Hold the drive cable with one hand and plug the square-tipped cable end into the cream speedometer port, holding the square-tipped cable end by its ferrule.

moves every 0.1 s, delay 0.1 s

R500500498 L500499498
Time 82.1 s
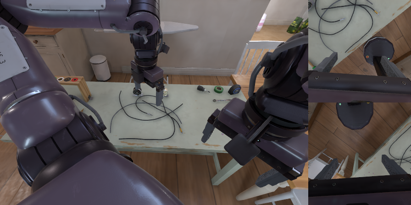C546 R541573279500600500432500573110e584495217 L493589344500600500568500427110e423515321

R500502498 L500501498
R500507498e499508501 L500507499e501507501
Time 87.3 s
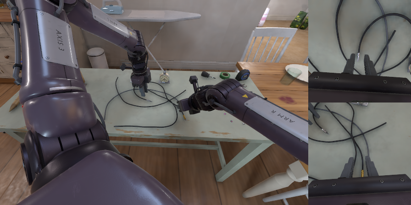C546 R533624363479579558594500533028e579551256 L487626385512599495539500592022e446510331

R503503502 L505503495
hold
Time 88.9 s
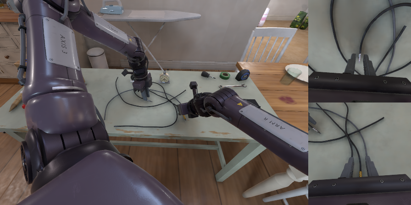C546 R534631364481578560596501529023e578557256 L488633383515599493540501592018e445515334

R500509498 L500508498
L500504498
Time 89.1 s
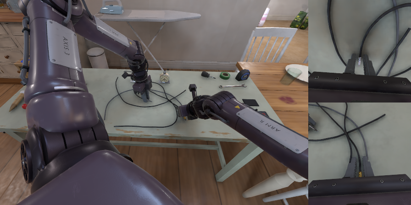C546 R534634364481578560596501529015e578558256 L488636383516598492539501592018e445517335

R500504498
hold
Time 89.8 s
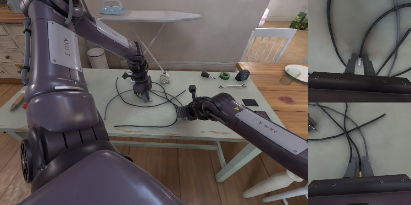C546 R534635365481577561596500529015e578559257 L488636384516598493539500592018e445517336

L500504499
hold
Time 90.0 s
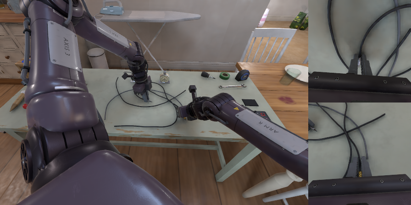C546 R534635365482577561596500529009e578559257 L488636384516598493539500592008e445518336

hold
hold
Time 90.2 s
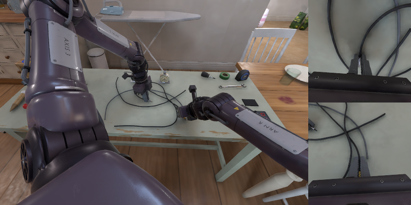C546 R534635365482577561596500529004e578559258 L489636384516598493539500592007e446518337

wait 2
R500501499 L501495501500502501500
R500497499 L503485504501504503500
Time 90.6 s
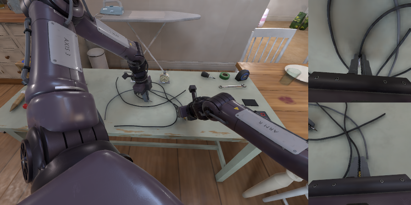C546 R534635365482577561596500529004e578559257 L489636384516598493539500592007e446518337

R500493499 L506471508503506505500
R500490498 L508462508504509506500
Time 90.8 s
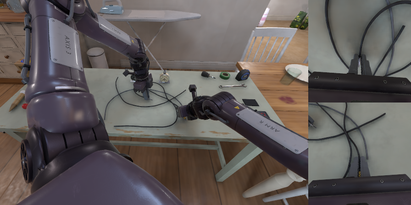C546 R534634364482578560596500529004e578558256 L489632385513599493543500590007e447515335

R500489497 L508465509506511509500e523485495
R500490498 L506474510507512511500e523493499
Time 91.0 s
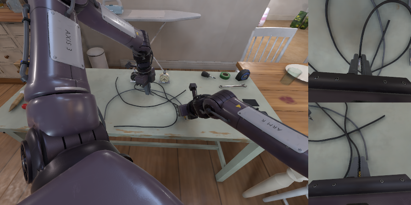C546 R534632364481578560596500529004e578557256 L491623387508600496549499587007e451510333

L505481510508512512500e522496501
R500498499 L505482511509511512500e520497501
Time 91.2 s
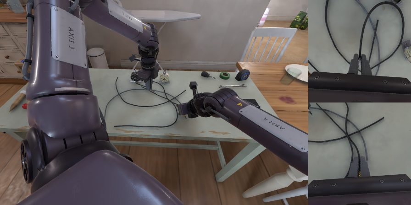C546 R534630364481578560596500529004e578556256 L492619390499600501557500582007e455508332

L505482511510511512500e518499501
L506481510510512511500e515500501
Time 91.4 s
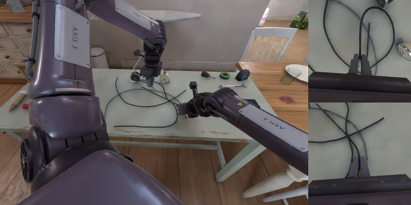C546 R534630364481578560596500529004e578556256 L493615392490599509564500577007e459507332

L506481510510512510500e513501501
L506481511511512510500e510501501
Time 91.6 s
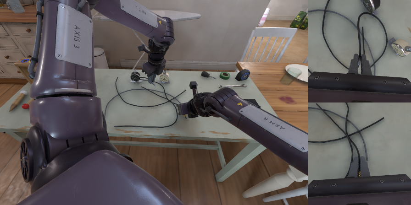C546 R534630364481578560596500529004e578556256 L495611395483597517571500570007e462507332

L506481511512512509500e508502502
L507481511512511509500e505503503
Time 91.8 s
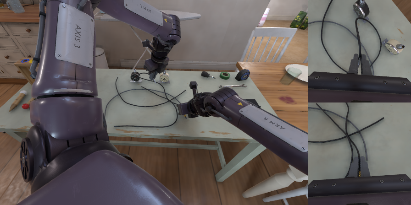C546 R534630364481578560596500529004e578556256 L496607398478594527577500564007e463506332

L507481511513511508500e504505504
L508483511513512508500e501506504
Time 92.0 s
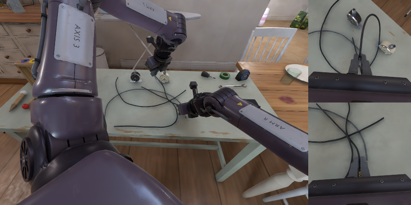C546 R534630364481578560596500529004e578556256 L498603401475589537582500557007e464507332

L508486511513512507500e501508506
L508490512514511507500e503507505
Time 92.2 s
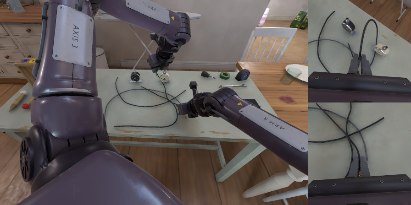C546 R534630364481578560596500529004e578556256 L499600403473585545586500551007e463507332

L509494512514511506500e504509506
L510497511514511506500e505509506
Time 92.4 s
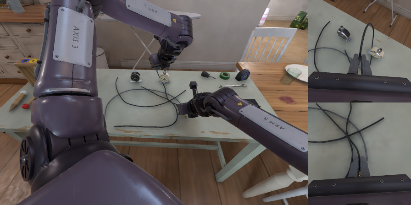C546 R534630364482578560596500529004e578556256 L501598406473577558591500541007e463508333

L510498511515511505500e506508506
L510498511515511504500e503510507
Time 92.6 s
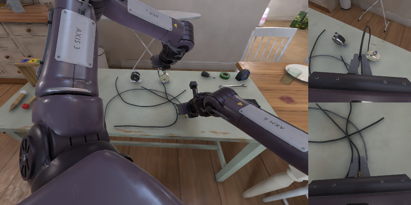C546 R534630364481578560596500529004e578556256 L503598409475571566593500536007e463510334

L510498511515510503500e503510506
L510498511516510503500e507507504
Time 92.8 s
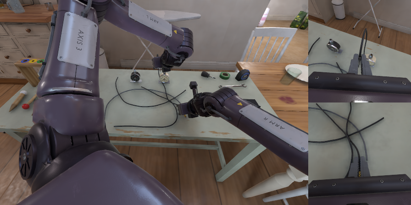C546 R534630364481578560596500529004e578556256 L506597412479560577597500526007e464512336

L511497511516511503500
L511497510515511502500
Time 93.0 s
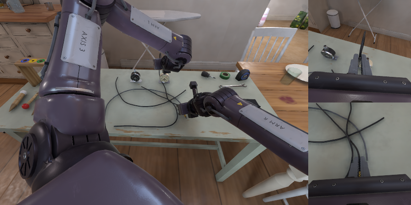C546 R534630364481578560596500529004e578556256 L508597415484550585598500519007e465513336

L511497510516511501500
L511500510516511500500
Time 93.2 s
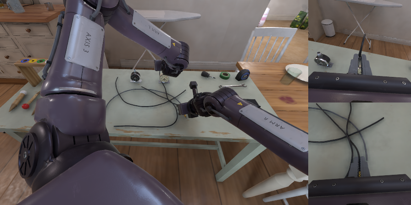C546 R534630364481578560596500529004e578556256 L510597417489542590599500513007e466514337

L509509512514509500500
L506516515512507500500
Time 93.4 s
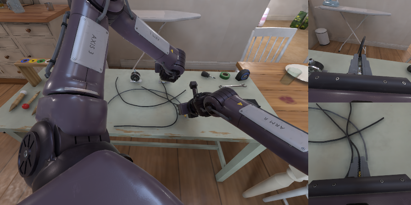C546 R534630364482578560596500529004e578556256 L513597420498529596600499503007e469515338

L503518513508505500500
L501515509505503500500
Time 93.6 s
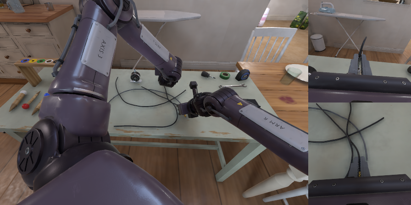C546 R534630364481578560596500529004e578556256 L514602424502521598600500498007e473518339

L501507504503502500500
hold
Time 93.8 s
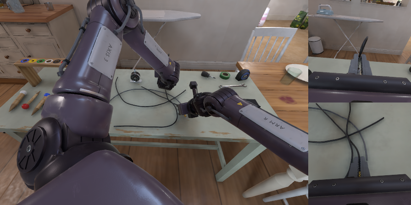C546 R534630364481578560596500529004e578556256 L514604426503518598600500497007e476521340

hold
hold
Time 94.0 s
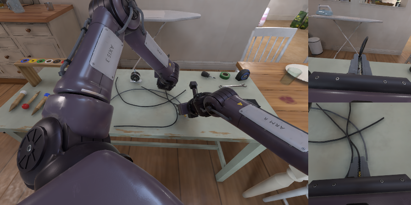C546 R534630364481578560596500529004e578556256 L514605426504517598600500496007e477522340

hold
hold
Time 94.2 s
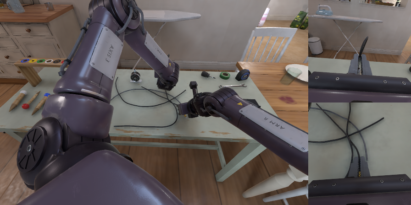C546 R534630364481578560596500529004e578556256 L514605426504518598600500496007e477522340

hold
hold
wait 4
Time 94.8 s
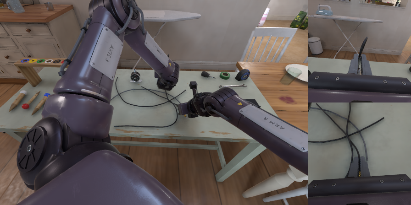C546 R534630364481578560596500529004e578556256 L514605426504518598600500496007e477522340

hold
hold
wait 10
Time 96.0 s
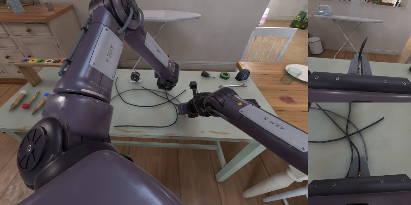C546 R534630364481578560596500529004e578556256 L514605426504518598600500496007e477522340

hold
hold
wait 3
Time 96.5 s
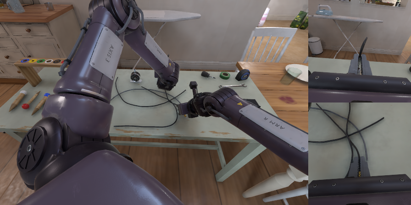C546 R534630364481578560596500529004e578556256 L514605426504518598600500496007e477522340

hold
hold
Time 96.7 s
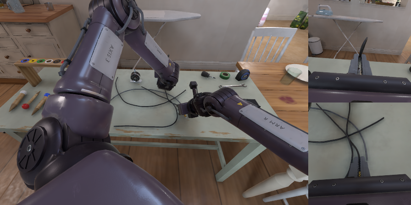C546 R534630364481578560596500529004e578556256 L514605426504518598600500496007e477522340

hold
hold
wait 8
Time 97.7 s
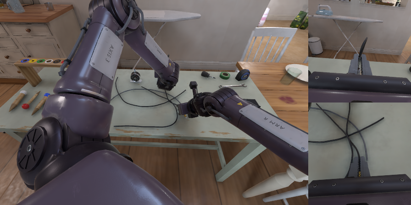C546 R534630364481578560596500529004e578556256 L514605426504518598600500496007e477522340

hold
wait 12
L499499498500499500500
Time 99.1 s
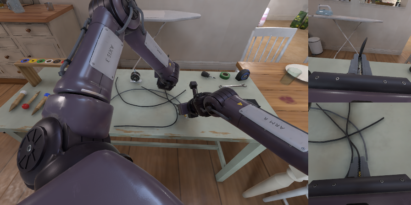C546 R534630364481578560596500529004e578556256 L514605426504518598600500496007e477522340

hold
hold
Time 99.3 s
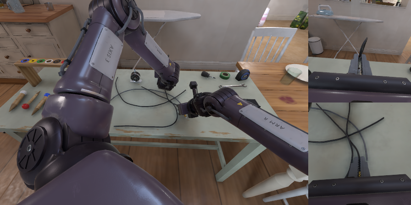C546 R534630364481578560596500529004e578556256 L514605426503518598600500496007e476522340

L500498499500499500500
hold
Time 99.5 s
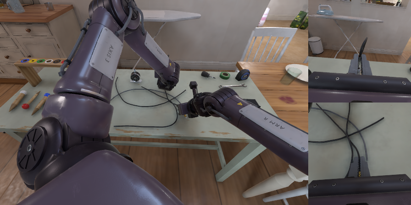C546 R534630364481578560596500529004e578556256 L514605426503518598600500497007e476522340

hold
L500499498501499500500
